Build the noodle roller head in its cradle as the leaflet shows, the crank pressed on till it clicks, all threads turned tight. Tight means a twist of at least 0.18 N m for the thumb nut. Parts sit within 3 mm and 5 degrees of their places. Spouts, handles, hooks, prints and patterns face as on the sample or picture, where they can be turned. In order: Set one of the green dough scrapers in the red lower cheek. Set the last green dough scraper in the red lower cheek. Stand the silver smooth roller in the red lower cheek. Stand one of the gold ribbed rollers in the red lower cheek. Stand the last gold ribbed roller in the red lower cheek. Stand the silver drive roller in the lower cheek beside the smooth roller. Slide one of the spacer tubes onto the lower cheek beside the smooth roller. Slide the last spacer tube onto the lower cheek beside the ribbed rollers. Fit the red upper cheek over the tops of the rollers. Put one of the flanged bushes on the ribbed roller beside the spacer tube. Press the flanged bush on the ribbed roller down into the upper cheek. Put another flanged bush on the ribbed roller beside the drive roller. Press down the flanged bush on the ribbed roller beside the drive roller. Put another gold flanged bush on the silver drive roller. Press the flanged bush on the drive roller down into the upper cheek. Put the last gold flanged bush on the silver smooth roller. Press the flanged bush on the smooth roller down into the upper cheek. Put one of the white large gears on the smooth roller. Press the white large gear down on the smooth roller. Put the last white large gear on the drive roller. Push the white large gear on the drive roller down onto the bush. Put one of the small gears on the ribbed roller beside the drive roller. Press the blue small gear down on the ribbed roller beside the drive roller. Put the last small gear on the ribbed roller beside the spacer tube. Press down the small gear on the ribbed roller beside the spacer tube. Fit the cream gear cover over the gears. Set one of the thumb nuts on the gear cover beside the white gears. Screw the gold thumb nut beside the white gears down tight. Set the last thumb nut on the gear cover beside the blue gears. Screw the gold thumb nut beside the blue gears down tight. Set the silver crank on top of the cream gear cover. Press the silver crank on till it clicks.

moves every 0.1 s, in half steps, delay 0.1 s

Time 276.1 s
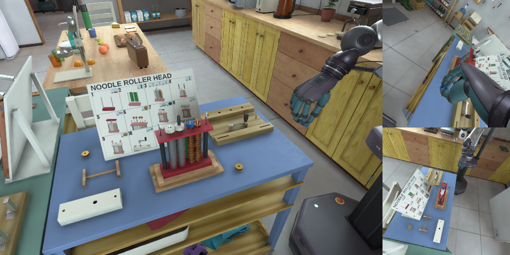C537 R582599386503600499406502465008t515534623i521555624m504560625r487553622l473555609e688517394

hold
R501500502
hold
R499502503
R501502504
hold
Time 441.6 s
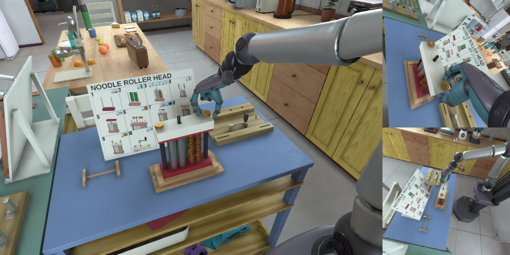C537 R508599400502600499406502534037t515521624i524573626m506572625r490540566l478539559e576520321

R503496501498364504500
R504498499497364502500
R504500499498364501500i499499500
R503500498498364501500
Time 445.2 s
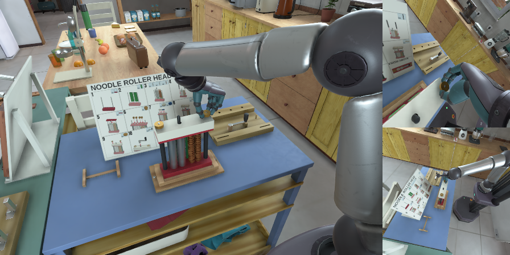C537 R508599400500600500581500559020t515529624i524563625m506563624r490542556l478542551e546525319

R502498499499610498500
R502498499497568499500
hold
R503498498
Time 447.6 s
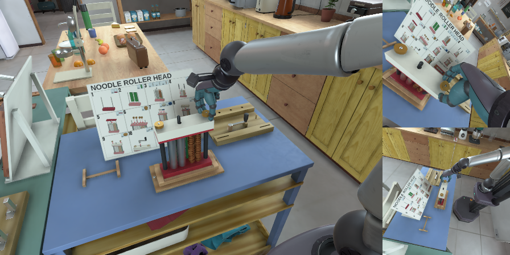C537 R508599400502600499449502586037t515521624i523573625m506572625r490541566l478540559e571518309

R501496502499400503500
R500494500499392503500
R500496500498380504500
R502496499498370504500
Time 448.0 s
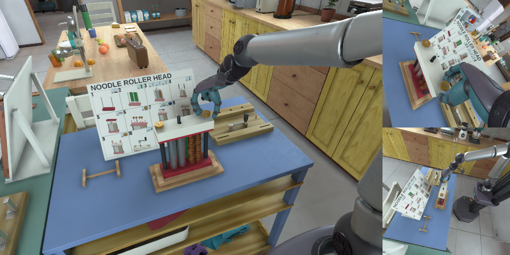C537 R508599400503600499411502546037t515521624i523573625m506572625r490541566l479539560e576519319

R503498501498366504500
R504498499498364504500
R504498499498364504500
R504500499498364501500
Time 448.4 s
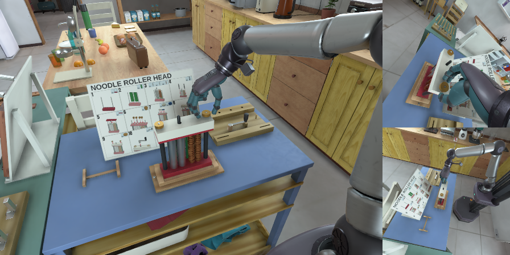C537 R508599400501600500404501473037t515521624i523573625m506572625r490541566l479539560e579527339

R504500499498364501500
R503502498499392498500
R502500499499434498500
R503500498
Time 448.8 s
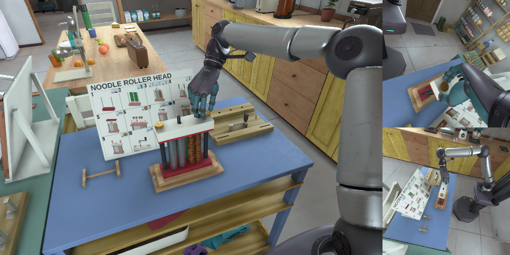C537 R508598400500600500448500415037t515521624i523573625m506572625r490541566l479539560e574539357

hold
R503500498499498498500
R502500499
hold
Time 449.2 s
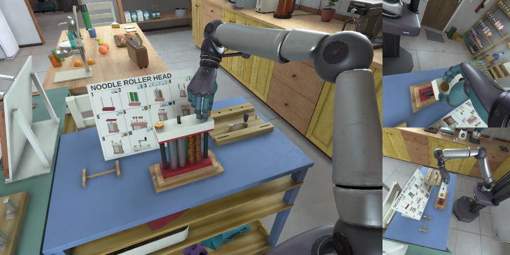C537 R508598400500600500459500409037t515521624i523573625m506572625r490541566l479539560e572541359

Rt500507500i500493500m500494500
R502500499500508500500t500502500i500499500m500500501
R502500499500522500500t501508498i500496499m500497499r500500498l500500499
R502498499500562500500t500504500i500495500m500495500r500499500l500500501
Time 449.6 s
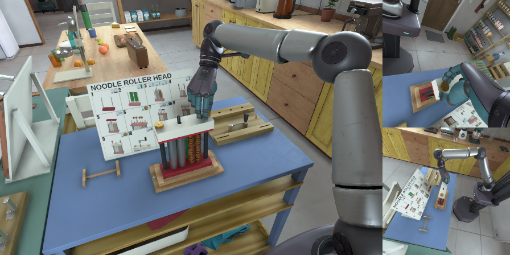C537 R508599400501600500458500409030t515525624i523569625m506569625r490541566l479539560e572542360

R502498496502602499500t500502500i500496500m500495500l500500501
R503496498502630499500t499496501i500496500m500496501r500500501
R503498498503642501500t500501500i500499500m500499500
R503500501503646501500t501510498i499496499m500496498r500501498l500500498
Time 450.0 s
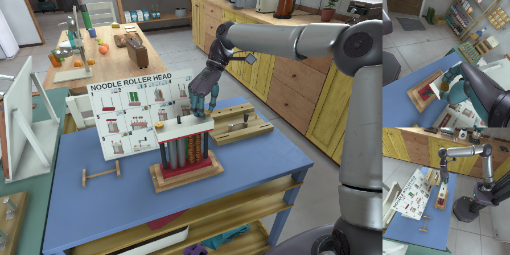C537 R508599400502600500422501438025t515526624i524565625m506566625r490540566l479539560e578533350

R504500499503646501500t502518496i499493498m499493497r500500497
R503498498503640501500t502519494i499491497m499492496l501500497
R503498498503634501500t502519494i499490497m500491496r500500497
R502498499503620501500r500500497l501501497
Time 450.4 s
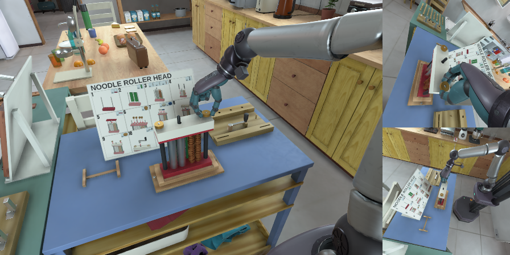C537 R508599400502600499401502516020t515529624i523564625m506564625r490540564l479539558e579522327

R502498499503606501500m500490497r500500497
R502498499503594501500r500500497l500500498e472490439
R502498499503588501500r500500497l500500498
R502498499503588501500e468496466
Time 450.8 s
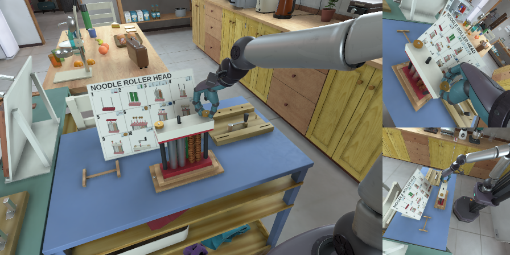C537 R508599400502600499431502572020t515529624i524564625m507565625r491540560l479540555e574518313

R502500499503588501500t501517495r499501498l500501498
R502500499502592499500e457502490
R503498501502602499500
R503498501502614499500r500501499l500501499
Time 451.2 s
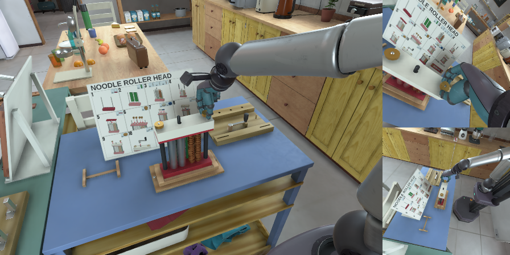C537 R508599400501600499473501596020t515529624i524563625m507565625r490541558l479541552e569518309

R504498499503626498500
R504500499503636498500
R504500499503642498500r500501499
R504500499502646499500
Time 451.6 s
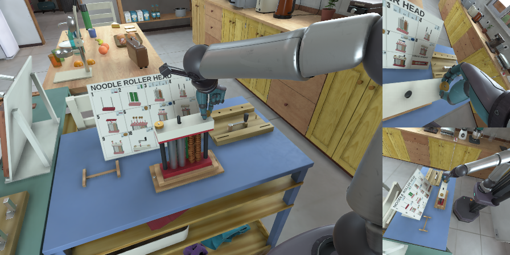C537 R508599400501600499540501591020t515529624i524563625m507564625r490542557l478542552e557520313

R503500498502646499500
R503500498502644499500
R503500498499608498500
R503500498499562498500
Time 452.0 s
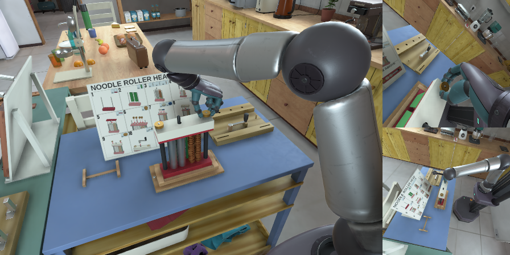C537 R508599400500600500595499532020t515528624i524563625m507564625r490542556l478542551e539529323

Rt503519494r500501500l500500499
Rt503517495i499493498m499492497
Rt502518495
Rt502519494i498492497m499491496
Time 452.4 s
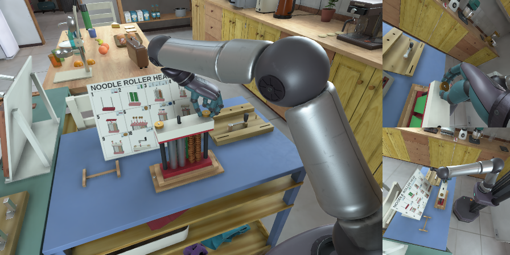C537 R508599400502600500600498505020t515528624i524563625m506564625r490543556l478542551e534534328

R503500498498498501500t501512497i499495499m500495498
R503500498498492501500t500502500i500499500m500499500
R503498498499472503500t500498500i500502500m500502500
R503500498499434503500t500496500i500504500m500504500
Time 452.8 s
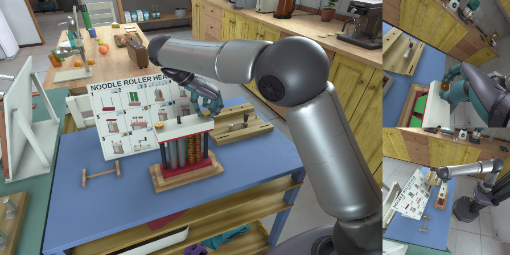C537 R508599400502600500600498506021t515527624i524563625m506564625r490543556l478542551e534534328

R503500498499400503500t500494500i500508500m500508500r500499501l500499501
R502498499498378501500t499494500i500507500r500500503l500499503
R502498499500368500500t500497500r500498506l501498506
R502498499500366500500r500499503
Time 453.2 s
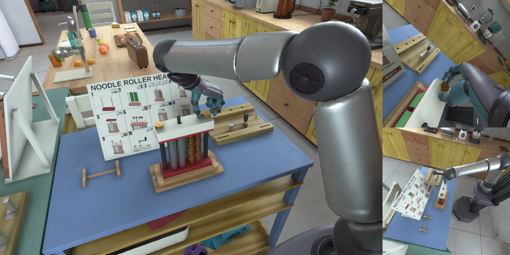C537 R508599400500600499587500550035t515521624i524571625m506571625r490542557l478541552e543527320

R501498497501366502500r500498504l500500502
R501498497501366502500t500501500r500498503l500500502
R501496497501372502500r500499503l501499502
R502498496501384502500r500500502l501499503
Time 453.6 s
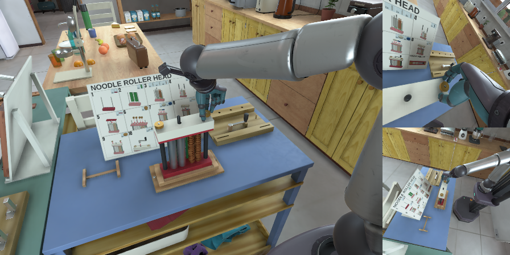C537 R508599400501600499528501596037t515520624i524572625m506572625r490540563l478540557e560520311

R501498497501396502500r500500502
R502498499501404502500r500500502e543496500
R503498501501408502500i500501501
R504498502501410502500e535500527
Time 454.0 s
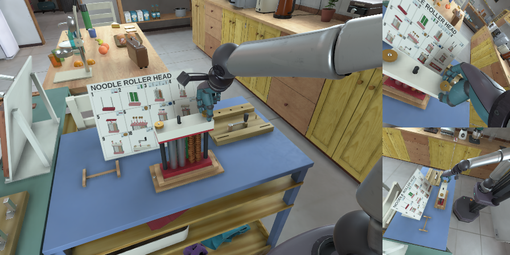C537 R508599400502600499466502594036t515521624i524572625m506572625r490540566l479539559e569518308

R504496502499408503500
R501498502499406503500
R502498499499402503500
R500498500499394503500
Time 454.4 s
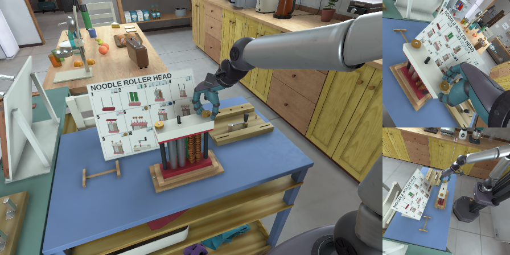C537 R508599400502600499424502565037t515521624i524573626m506572625r490540566l479539559e574518314

R502498499499382503500i500499499
R502498499499372503500
R503498501499368503500
R503498501499368503500
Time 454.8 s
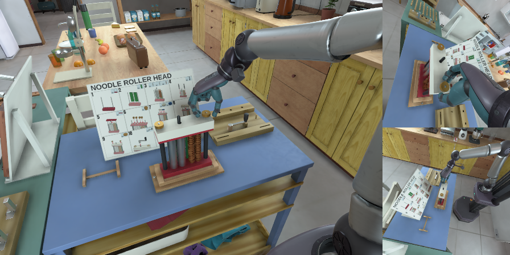C537 R508599400502600500400502507036t515521624i523572625m506572625r490540566l479539559e576522328

R504498499498368501500
R503500498498366501500
R503500498497368499500
R503500501497398499500
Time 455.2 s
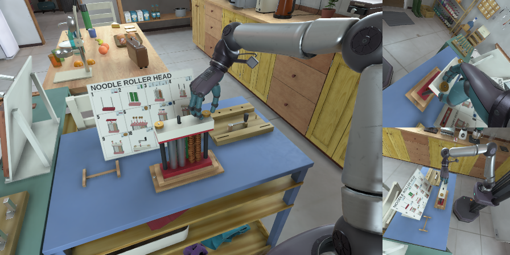C537 R508599400500600500423500436036t515521624i523572625m506572625r490540566l479539559e575532349

R503500501499440498500
hold
hold
hold
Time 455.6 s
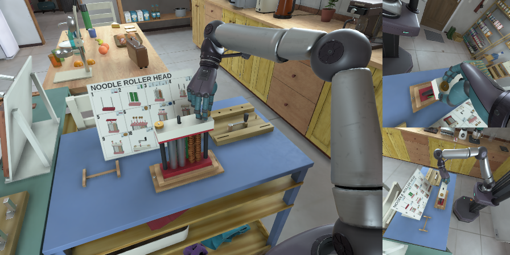C537 R508599400500600500459500409036t515521624i523572625m506572625r490540566l479539559e569540358

hold
R502500499500506500500t500508500i500493500m500492500
R503500498500518500500t500503500i500500501m500499500
R503498498500554500500t500509499i500497500m500496499r500501498l500501499
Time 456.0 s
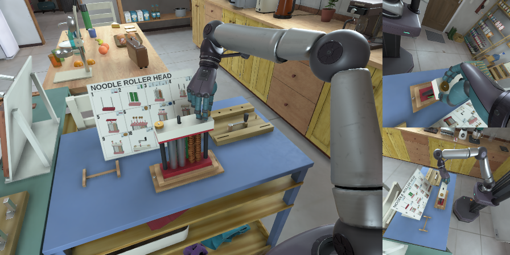C537 R508599400501600500459500409033t515523624i524571625m506571625r490540566l479539559e569540358

R502498496502592499500t500504500i500495500m500495500r500501500l500501500
R502498496502620499500t500501500m500496500
R502498496502632499500t500498500i500495500m500496500l500500501
R502498499501636502500t501506498i500499499m500498499
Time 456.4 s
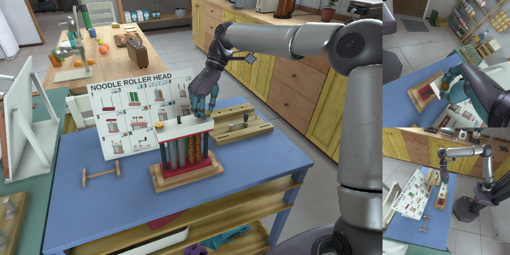C537 R508599400501600500425501433024t515527625i524565625m506566625r491541566l479539559e575533350

R503498501501636502500t501514497i499496499m500495498r500500497l500500498
R503498501503638501500t502521494i499493497m500492496
R503498501503634501500i499492497m500491496l501500497
R502498499503624501500i499491497m500490496r499500497l501501497
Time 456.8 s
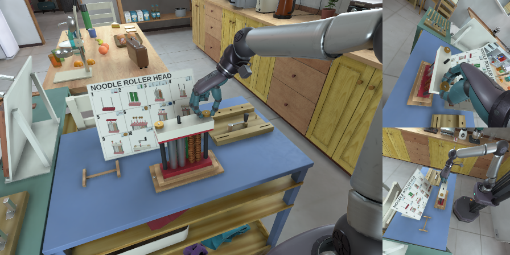C537 R508599400502600499400502505021t515529624i524564625m506565625r491541564l479539558e577522329

R503498501503610501500
R504498499503600501500r500500497l500500498
R503498498503594501500r500500497l500500498e478494448
R502498499503592501500
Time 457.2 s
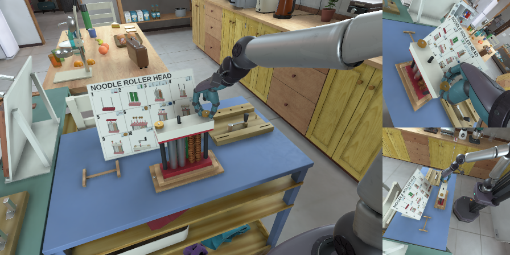C537 R508599400502600499425502566020t516529624i524563625m507565625r490541561l479540555e574518314

R502498499503590501500r500501497l500501498e468500473
R503498501500592500500
R503496501502596499500
R503498501502606499500t500518495r500501499l500501498
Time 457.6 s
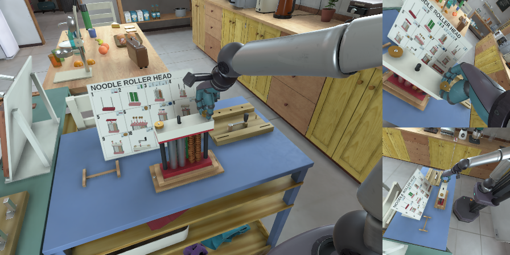C537 R508599400501600499468501595020t516530624i524564625m507565625r490541557l478541552e570518308

R504498499503618498500
R504498499504628499500e413522535
R504498499503634498500t500518494r499501499
R504498499503636498500
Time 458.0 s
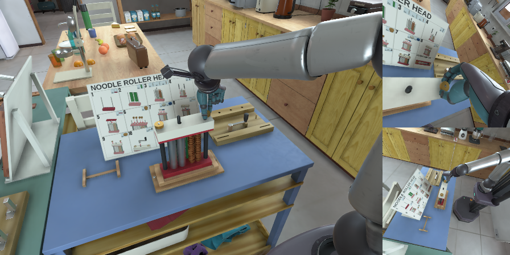C537 R508599400501600499531501595020t516529624i524563625m507565625r490542557l478542551e560520312

R504498499502636499500
R503498498502636499500
R503498498502636499500
R503498498499616498500
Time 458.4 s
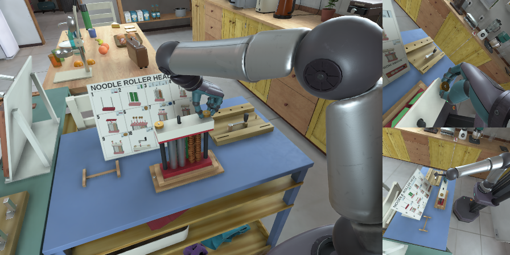C537 R508599400500600500589500546020t515529624i524563624m507565625r490543556l478542550e542527321

R503498498499574498500
hold
R505498497498512501500
hold
